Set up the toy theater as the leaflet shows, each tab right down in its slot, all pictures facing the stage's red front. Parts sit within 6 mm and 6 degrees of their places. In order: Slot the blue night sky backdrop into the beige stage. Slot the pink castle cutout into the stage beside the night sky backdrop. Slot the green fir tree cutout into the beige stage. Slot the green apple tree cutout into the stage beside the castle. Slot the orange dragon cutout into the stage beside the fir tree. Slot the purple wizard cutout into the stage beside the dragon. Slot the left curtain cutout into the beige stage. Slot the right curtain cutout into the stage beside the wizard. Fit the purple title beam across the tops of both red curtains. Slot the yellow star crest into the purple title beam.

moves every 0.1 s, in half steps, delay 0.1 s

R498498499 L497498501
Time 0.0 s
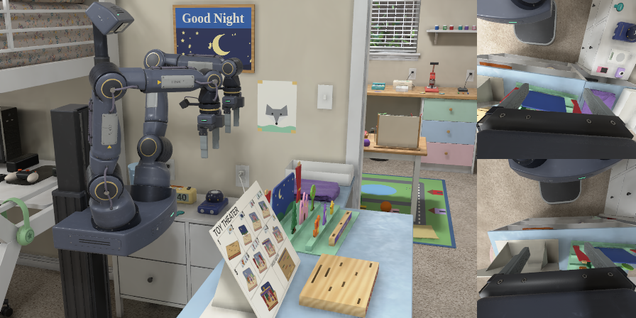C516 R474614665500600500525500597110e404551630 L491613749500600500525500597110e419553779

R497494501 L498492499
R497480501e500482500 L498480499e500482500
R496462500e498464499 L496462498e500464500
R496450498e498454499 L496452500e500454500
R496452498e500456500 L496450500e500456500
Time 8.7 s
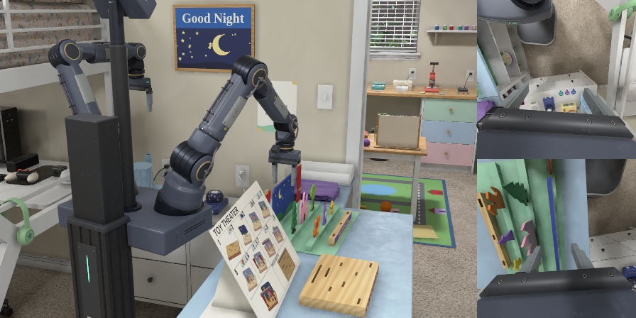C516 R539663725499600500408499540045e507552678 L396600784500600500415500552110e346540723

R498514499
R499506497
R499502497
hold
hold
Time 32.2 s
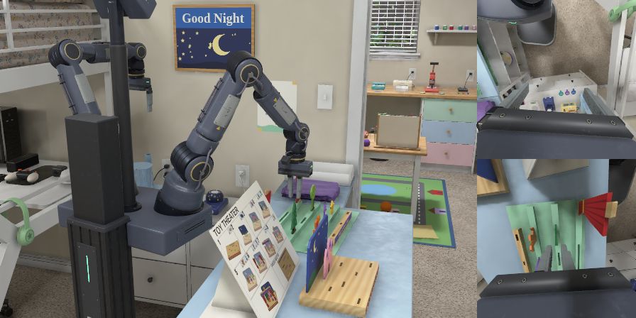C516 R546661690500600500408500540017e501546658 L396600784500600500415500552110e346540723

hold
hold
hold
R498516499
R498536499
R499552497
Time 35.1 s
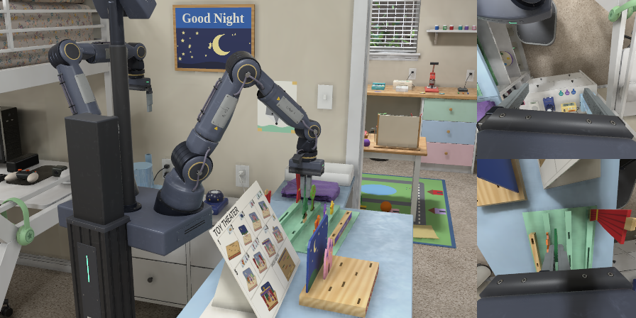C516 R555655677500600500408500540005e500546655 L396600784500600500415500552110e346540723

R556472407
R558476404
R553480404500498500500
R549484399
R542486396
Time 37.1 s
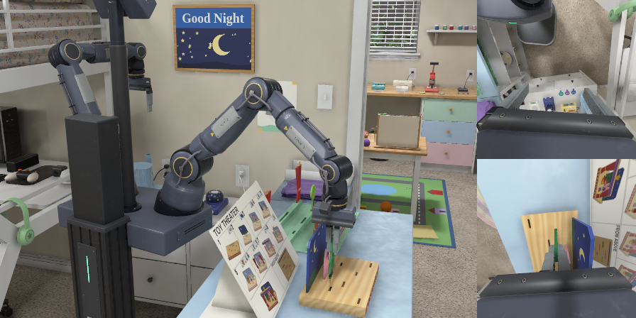C516 R561664587500600500407500537005e514561632 L396600784500600500415500552110e346540723

hold
R497502501
hold
hold
hold
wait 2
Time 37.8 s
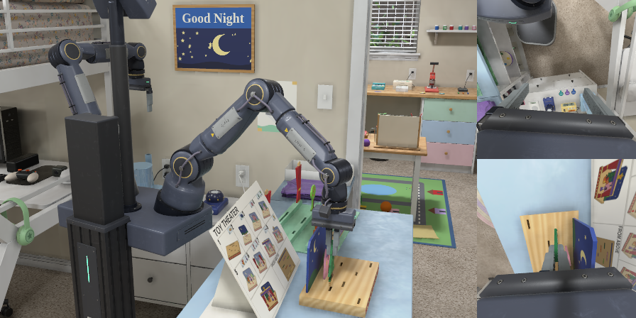C516 R561665587500600500407500537005e515562632 L396600784500600500415500552110e346540723

R499498502
hold
hold
R497498501
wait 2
R498502499
R496508498
R496510498
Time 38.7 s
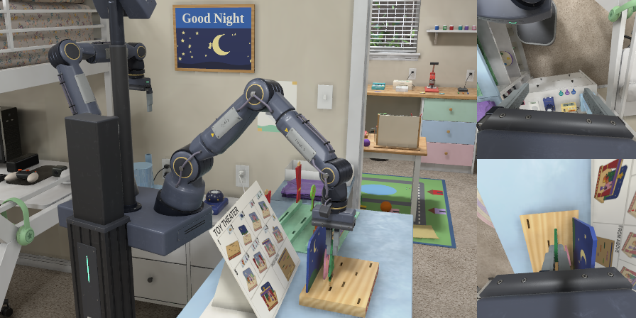C516 R561666587500600500407500537005e515562632 L396600784500600500415500552110e346540723

R496510500
R497510501
R497512501
R498512499
R498510499
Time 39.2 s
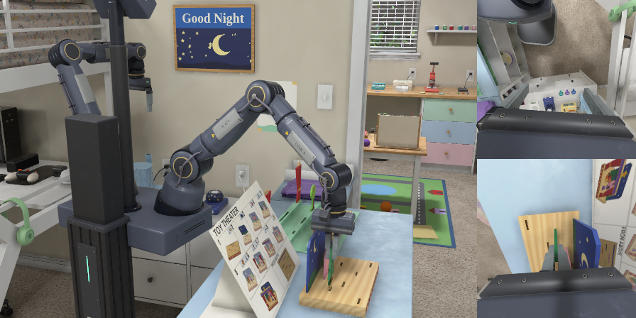C516 R560669587500600500407500537005e516564631 L396600784500600500415500552110e346540723

R500510500
R499510502499500502500
R497510501
R497510501
R497510501
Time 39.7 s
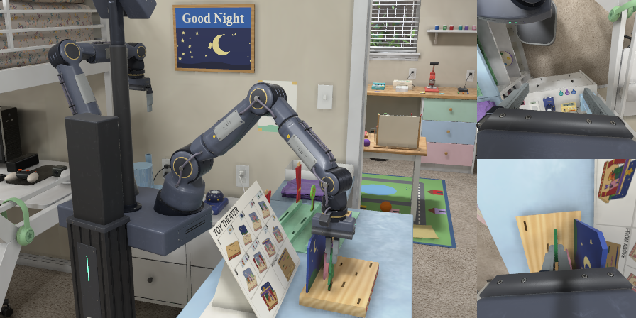C516 R561672587500600500407500537005e517565631 L396600784500600500415500552110e346540723

R497508501
hold
hold
R497502501500500500510
R497502501500500500508
hold
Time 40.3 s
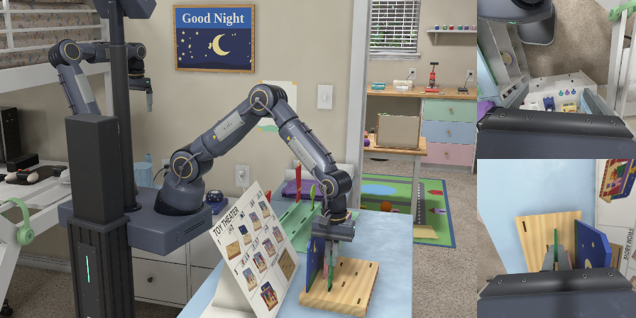C516 R561673587500600500407500537005e517566630 L396600784500600500415500552110e346540723

hold
hold
hold
R498488499
R498468499
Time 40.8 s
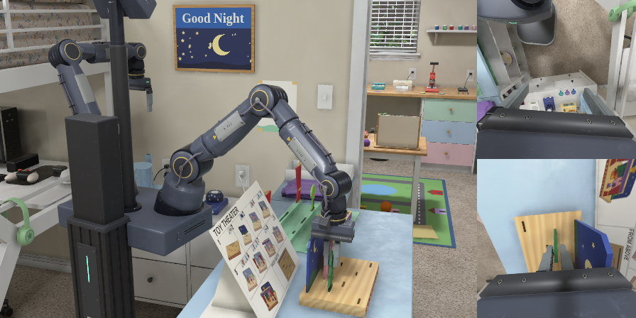C516 R561674587500600500407500537013e518566630 L396600784500600500415500552110e346540723

R498444504
R500428513
R504426533
R509434564
R512448590
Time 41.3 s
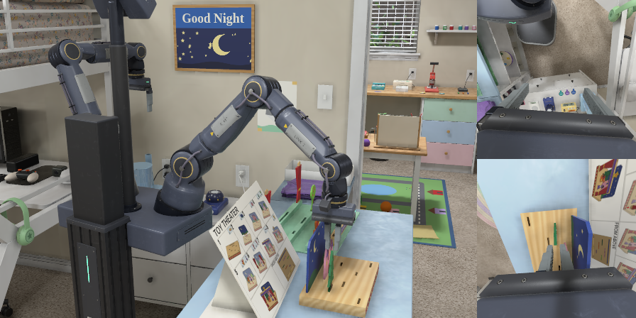C516 R561659592500600500407500537013e511557636 L396600784500600500415500552110e346540723

R513462602
R515470607
R514478609
R511482610500500500503
R509486611500502500500
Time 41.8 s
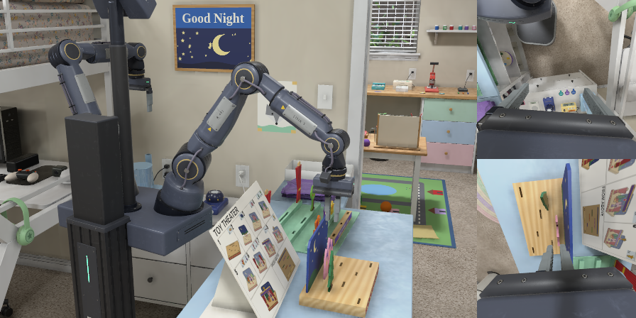C516 R565650619500600499407500537013e504549645 L396600784500600500415500552110e346540723

R508488613
R508488613
R505490609502500501505
R503490613
R502492610500502500500
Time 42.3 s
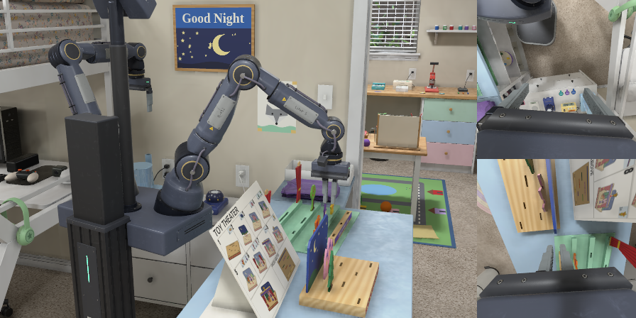C516 R567648648500600500407500538013e501547649 L396600784500600500415500552110e346540723

R502494614
R503496613
R501496612503502499500
R501498609
R499500613
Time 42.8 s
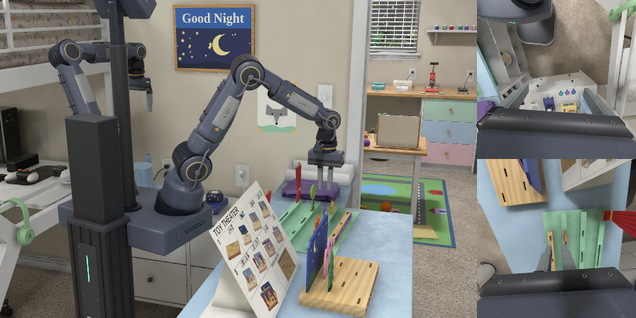C516 R568647677500600500408500539018e505548656 L396600784500600500415500552110e346540723

R500502611
R501502612500502500500
R501504609
R501508612
R501510609
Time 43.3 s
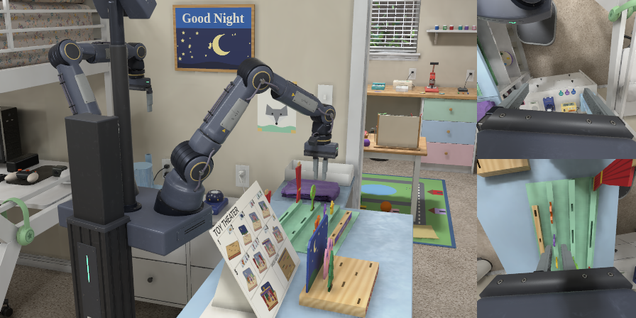C516 R569648703500600500408500540018e510552666 L396600784500600500415500552110e346540723

R501514609
R501520609
R502528606
R502536597
R501546580
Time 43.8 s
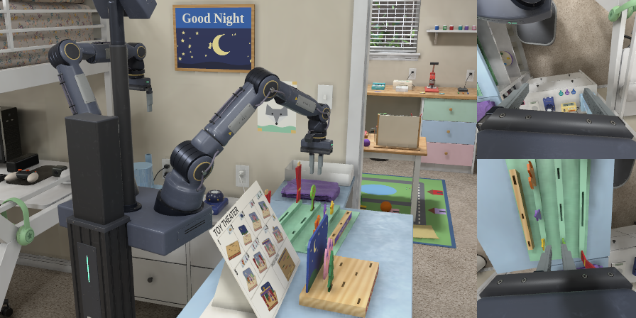C516 R569652732500600499408500540018e517562684 L396600784500600500415500552110e346540723

R501550558
R499542530
R497528510
R498516499
R499510497
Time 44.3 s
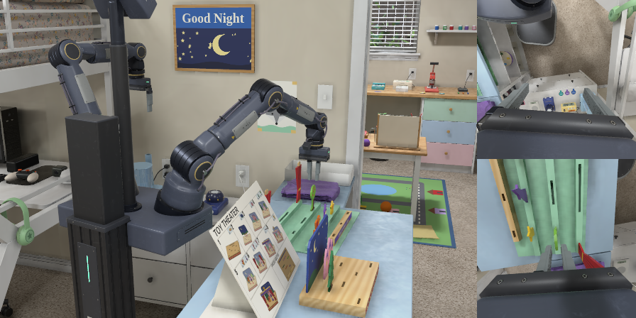C516 R570664745500600500408500540018e520572694 L396600784500600500415500552110e346540723

hold
hold
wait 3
R499500497
hold
R499498497
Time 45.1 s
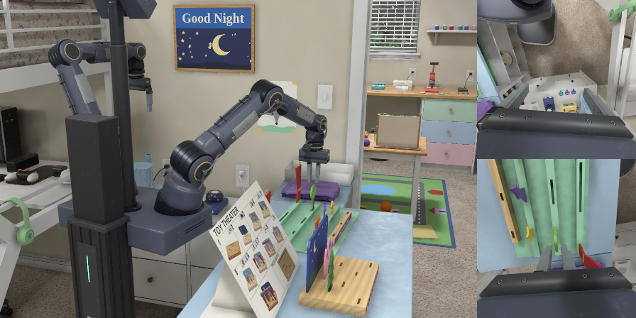C516 R570665745500600500408500540018e520572694 L396600784500600500415500552110e346540723

hold
hold
R499522497
R499544497
R499550497
R498536499
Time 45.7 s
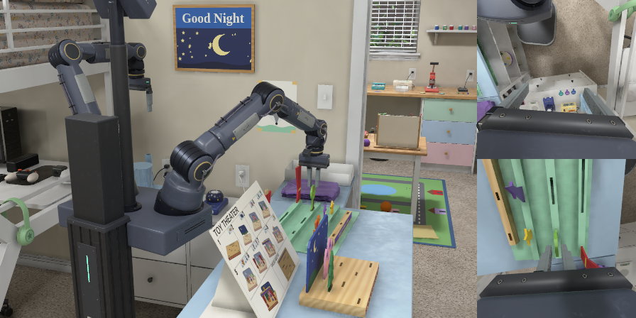C516 R570672745500600500408500540018e522575696 L396600784500600500415500552110e346540723

R498522499
R499512497
hold
hold
R498498499500500500482
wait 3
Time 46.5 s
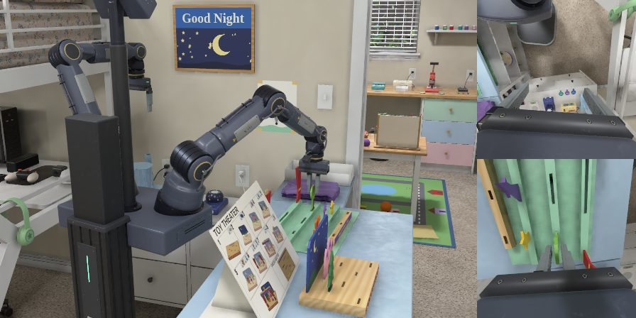C516 R570676744500600500408500540018e523577696 L396600784500600500415500552110e346540723

hold
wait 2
R498498499
hold
hold
R498476499
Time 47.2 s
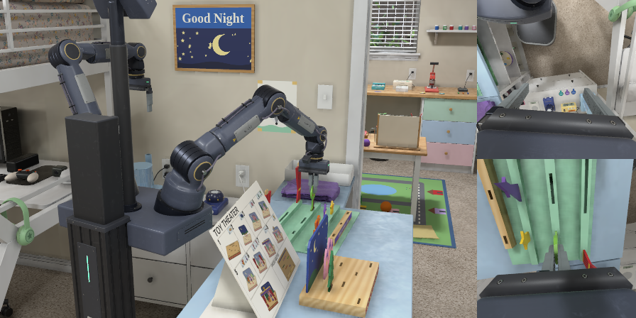C516 R570676745500600500408500540005e523577696 L396600784500600500415500552110e346540723

R498452495
R496432476
R493428454
R492430429
R493436410
